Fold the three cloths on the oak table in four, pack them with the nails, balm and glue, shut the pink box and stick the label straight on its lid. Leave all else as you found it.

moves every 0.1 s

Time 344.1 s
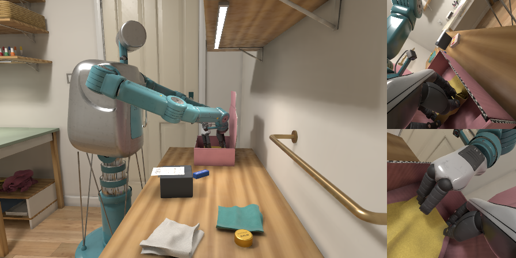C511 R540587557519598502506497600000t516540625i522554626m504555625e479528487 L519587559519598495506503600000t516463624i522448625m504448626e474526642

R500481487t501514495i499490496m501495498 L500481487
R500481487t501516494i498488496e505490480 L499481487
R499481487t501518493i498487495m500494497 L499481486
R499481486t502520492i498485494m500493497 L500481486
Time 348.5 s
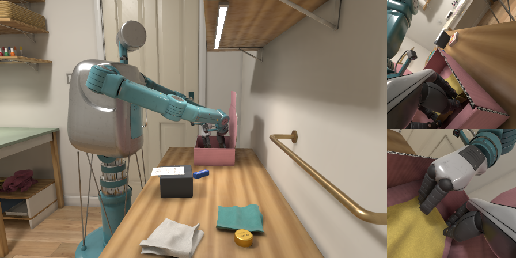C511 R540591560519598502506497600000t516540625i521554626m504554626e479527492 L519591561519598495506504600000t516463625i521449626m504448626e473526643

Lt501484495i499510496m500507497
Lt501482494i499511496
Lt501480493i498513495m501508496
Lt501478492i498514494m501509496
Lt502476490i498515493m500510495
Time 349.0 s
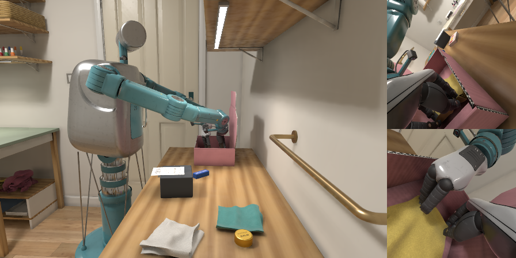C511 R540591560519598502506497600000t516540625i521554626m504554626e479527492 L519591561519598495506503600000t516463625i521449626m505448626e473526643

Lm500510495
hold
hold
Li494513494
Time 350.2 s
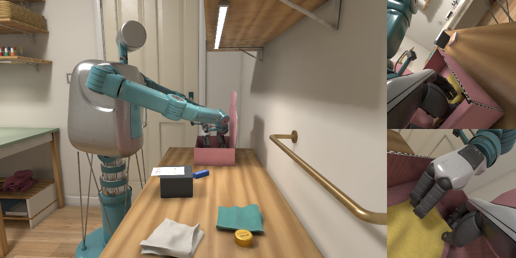C511 R540591561519598502506497600019t515530624i521564626m504564625e478526494 L519591563519598495506503600020t515471624i521436625m504436625e472526643

R500500501 L501500502
R500500501
Lt500499500
hold
hold
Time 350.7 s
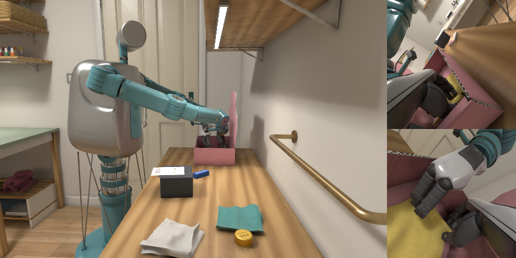C511 R540591562519598502506497600019t515530624i521564625m504564625e478526494 L519591563519598495506503600019t515470624i521436625m504436625e472526644

R500494501 L499494500
R499488501 L499488501
R499480500 L499480501
R498476499 L499475500
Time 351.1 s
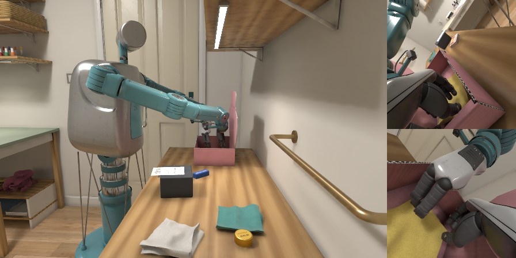C511 R540586562519598502506497600019t515530624i521564625m504564625e480524491 L519586563519598495506503600019t515470624i521436625m504436625e472524645

R497473498 L498473498
R497473497 L497473497
R497473495 L497473495
R496474494e505485484 L496473493e505486500
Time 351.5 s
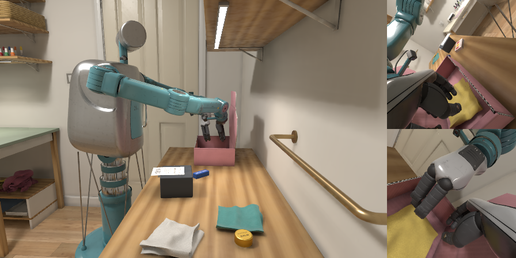C511 R539576561520598502506497600019t515530624i521564625m504564625e482520485 L518576563519598495506503600019t515470624i521436625m504436625e473520647

R496475491e505484482 L496475491
R495476489 L495476489
R495479488 L495479487
R496483488 L496483488
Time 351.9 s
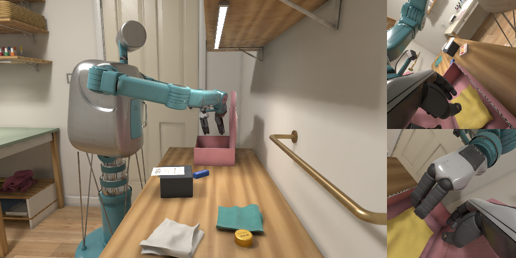C511 R537564556520598502506497600019t515530624i521564625m504564625e483514477 L516564558519598496506503600019t515470624i521436625m504436625e475515645

R496488490 L496488490
R497492493 L497492493
R499496496 L499496496
hold
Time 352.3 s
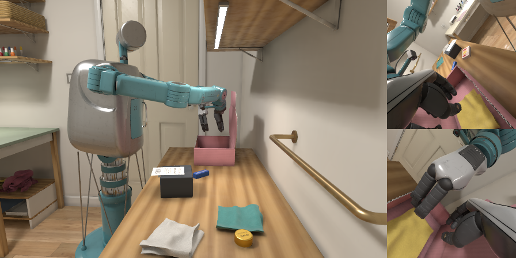C511 R536561553520598502506496600019t515530624i521564625m504564625e483512472 L515561555519598496506503600019t515470624i521436625m504436625e477514644

L500500500
hold
hold
B500498500
B499493499
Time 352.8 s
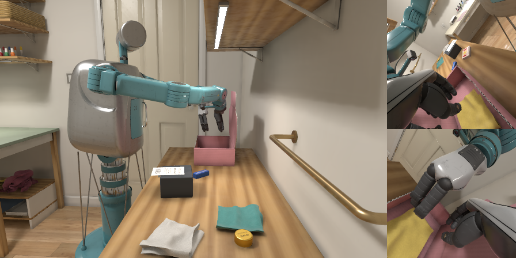C511 R536561553519598502506497600019t515530624i521564625m504564625e483512472 L515561554519598495506503600019t515470624i521436625m504436625e477514644

B499486497
B498478495
B498470494
B497464492
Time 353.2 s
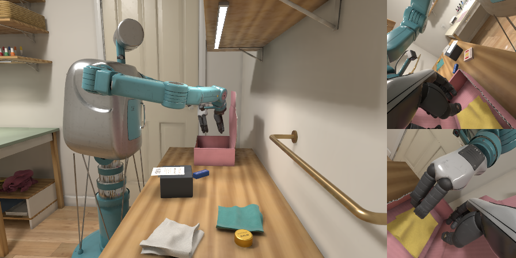C511 R535561542519598502508497600019t515530624i521564625m504564625e481512462 L513561544519598495508504600019t515470624i521436625m504436625e477514634

B496458491
B496452490
B495447489
B495442488
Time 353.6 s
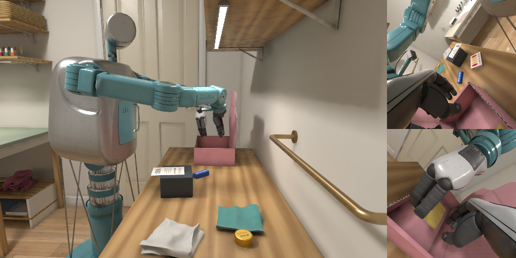C511 R531561517519598501511497599019t515530624i521564625m504564625e476512439 L510561520519598495511503599019t515470624i521436625m504436625e476514610

B494438487
B494435486
B494433486
B494431486
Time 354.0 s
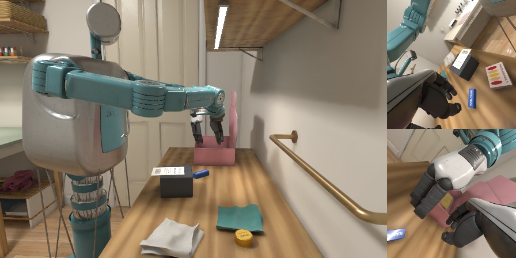C511 R526561483519598501515496599019t515530624i521564625m504564625e467512407 L505561486518598494515503599019t515470624i521436625m504436625e474514579

B493430485
B493430485
B494431485
R500500500 B494432486
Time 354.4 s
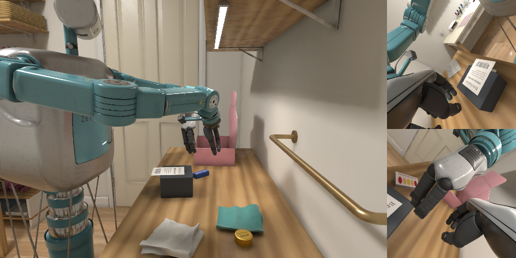C511 R519561451520598500519496598019t515530624i521564625m504564625e455512373 L498560455518598493519503598019t515470624i521436625m504436625e471514544

B494434486
B494437487
B495441488
B495446489
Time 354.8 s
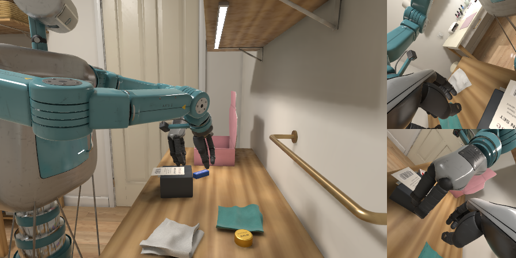C511 R509560414520598499523496597019t515530624i521564625m504564625e444512343 L488560419518598493523503597019t515470624i521436625m504436625e466514513

B495451489
B496457490
B497463492
B498470494
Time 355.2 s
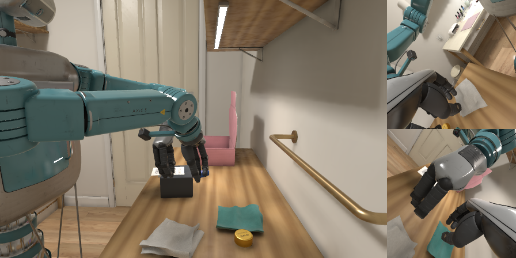C511 R503560393520598499526496596019t515530624i521564625m504564625e435512322 L482560398518598492526503597019t515470624i521436625m504436625e463514492

B498476495
B499483497
B499491498
hold
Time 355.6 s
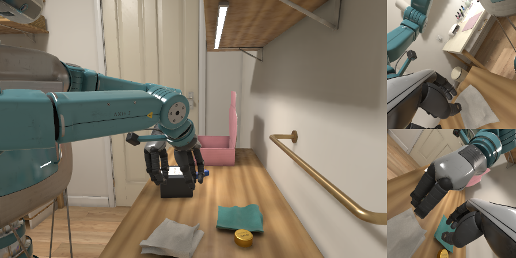C511 R499560382519598498527496596019t515530624i521564625m504564625e431512314 L479560388518598492527503596019t515470624i521436625m504436625e461514483

hold
hold
hold
hold
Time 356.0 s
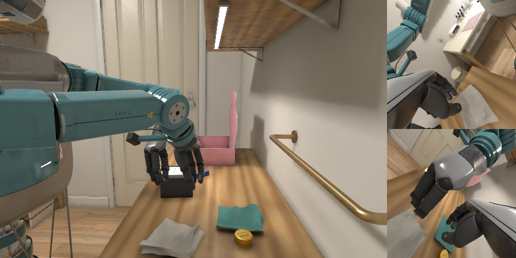C511 R500561382519598498527496596019t515530624i521564625m504564625e431512314 L479561388517598492527503596019t515470624i521436625m504436625e461514483

hold
R499503496t500498500i500502500m500502500 L499503496t500503500i500497500m500497500
R497508492t500492500i500507500m500507500 L498508492t500509500i500492500m500492500
R496513487501500501500 L496513487501499501500t500510500i500490500m500490500
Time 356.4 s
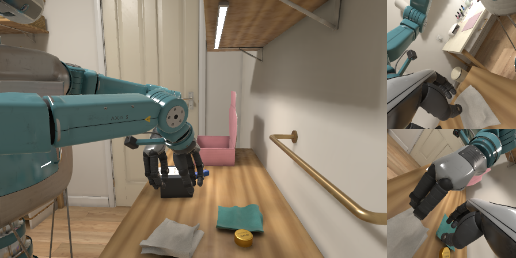C511 R499562380519598498527496596025t515527624i521567625m504567625e431513313 L479562386517598492527503596026t515473624i521433625m504432625e461514482

R495516484 L495516485t500508500
R495518483501500501500 L496518484501499501500
R495519484501499501500 L496518484
R495519484 L496519484
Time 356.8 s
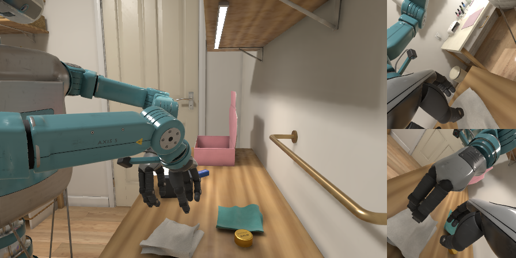C511 R497570373518598500527495596034t515522624i521571625m504571625e427518308 L477570379516599493526502597041t515481624i521425625m504425625e463518475

R496519485501500501500 L496519485501499501500
R496520485501500501500 L497520486
R497520485501500501500 L497520485501500501500
R497520484501499501500 L497520485
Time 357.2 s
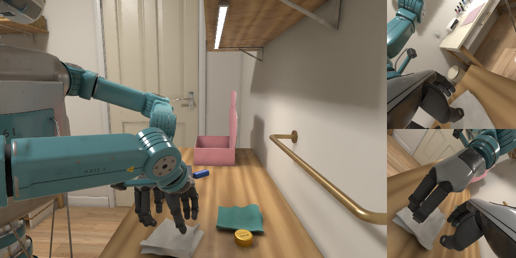C511 R495578367517599501527494596034t515522624i521571625m504571625e424523305 L475578374515599495525501597041t515481624i521425625m504425625e463523468

R497520485501499501500 L497520486501500501500
R497521488501499501500 L498521490
R498523492501499501500 L499522493501500500500e499508489
R499522496e498508504 L499522496e498507493
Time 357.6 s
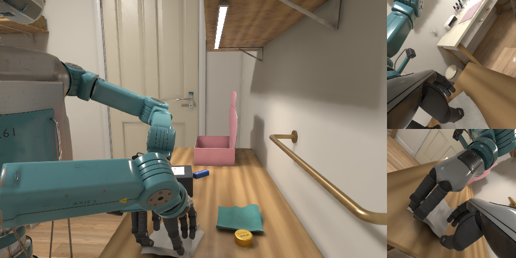C511 R494588362515599503525493597034t515522624i521571625m504571625e422528304 L474588369513599497525500597041t515481624i521425625m504425625e463527462

R500519499 L500519499
R500514500 L500515500
R500511501 L500511500
R500506500 L500505500
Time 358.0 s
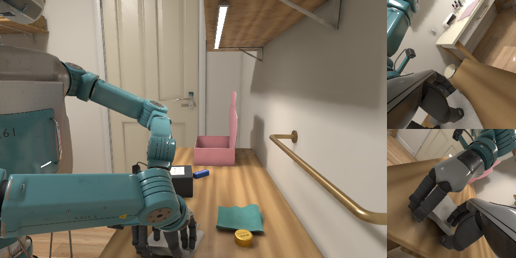C511 R494593362515599503525493597034t515522624i521571625m504571625e422531306 L474593368514599496525500597041t515482624i521426625m504425625e461530461

hold
hold
hold
Rt500505500i500495500m500495500 Lt500495500i500505500m500505500
hold
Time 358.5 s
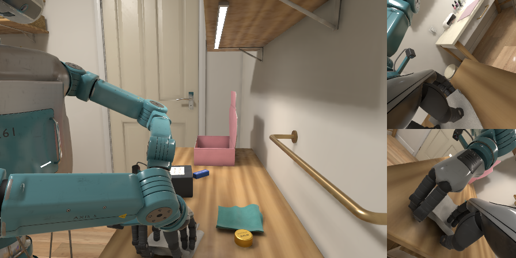C511 R494593362515599503525493597031t515523624i521569626m504568625e422531306 L474593368514599496525500597037t515480624i521427625m504428625e461530461

Ri500495500m500495500 Lt500495500i500505500m500505500
Rt500505500i500494500m500495500 Lt500496500i500505500m500505500
Rt500505500i500495500m500495500 Lt500496500i500505500
Rt500505500i500494500m500494500 Li500505500m500505500
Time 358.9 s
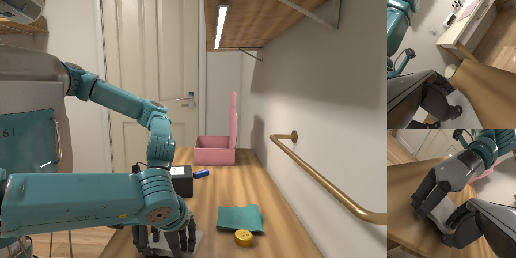C511 R494593362515599503525493597022t515526625i521563626m504563626e422531306 L474593368514599496525500597028t515476624i521432626m504433625e461530461

Rt501506500i500494500m500494500 Lt500496500i500506500m500505500
Rt501506500i500494500m500494500 Lt500496500i500506500m500505500
Rt501506500i500493500m500494500 Lt500496500i500506500m500505500
Rt501507500i500493500m500494500 Lt500496500i500507500m500505500
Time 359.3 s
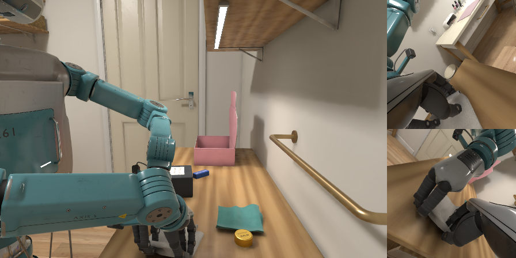C511 R494593362515599503525493597010t515530625i521556627m504554626e422531306 L474593368514599496525500597017t515471624i521438626m504440625e461530461

Rt500508500i500492499m500494500 Lt500495500i500507499m500505500
Rt500508499i500491497m500494499 Li500508499m500505500
Rt500506498i499493498m500498499 Lt500495500i500507500m500506500
Rt501511497i499492497m501497499 Lt501495500i500506500m500506500
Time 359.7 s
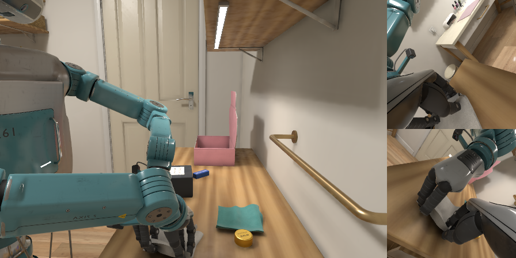C511 R494593362515599503525493597004t515532625i522552626m504550625e422531306 L474593368514599496525500597007t514467625i521446627m504445626e461530461

Rt501515495i498490496m501497498 Lt501494499i500508498m500506499
Rt501515496i499490496 Lt501493500m500507499
Lt501496499i500505499m500503499
Lt501491498i499507498m501504498
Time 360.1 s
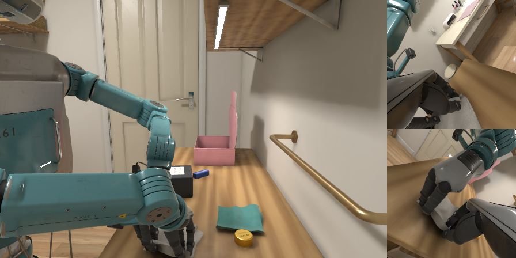C511 R494593362515599503525493597002t515534625i522551626m504550625e422531306 L474593368514599496525500597004t514467626i522448626m504448627e461530461

Lt502486496i499510497m501506497
hold
Li499508497
Lt501486496
hold
L500502501
Lm500507497
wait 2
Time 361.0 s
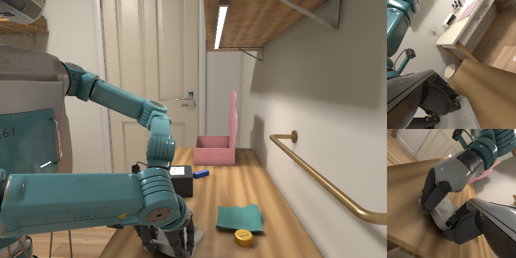C511 R494593362515599503525493597002t516534625i522551626m504550625e422531306 L474593368514599496525500597001t514466625i522452625m504448627e461530461

R500499500 L501498501
R501494501 L501493502
R501488502 L501486504
R501482504t501511497i498491497 L501482504
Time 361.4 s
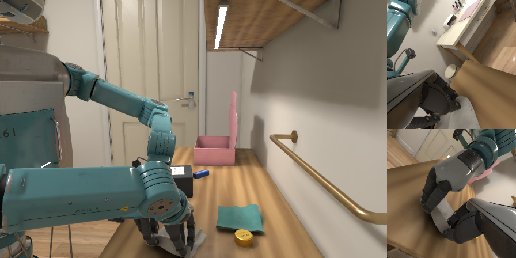C511 R494589363515599503525493597001t515535625i522551626m504551626e422529306 L475589370514599497525500597000t514466625i522452625m504449626e462528462

R501480505t500508498i499493498m500497499 L501480504
R501480506t500507498i499494498 L502480505
R502480506 L502480506
R502480507499500499500i499495498 L501481507
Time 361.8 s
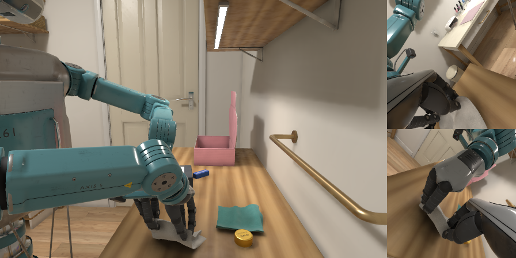C511 R495581365515599503525493597001t515534625i521550626m504551626e423526305 L475581372514599496525500597000t514466625i522452625m504449626e463525465

R502480508 L501481507499500500500
R501481508499501500500e505486500 L502481507
R502481508499501500500 L502481508500501499500
R502482509498500500500 L502481509500501499500
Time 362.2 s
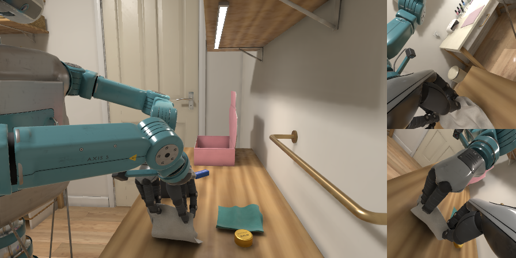C511 R496573369516599501526495596001t515534625i521549625m504551626e425520305 L476573375515599495526501597000t514466625i522452625m504449626e463521469

R502482509 L502481509
R502482509499500499500 L502482510499500500500e501488511
R502482510499501499500 L502482509
R502482510 L502483510
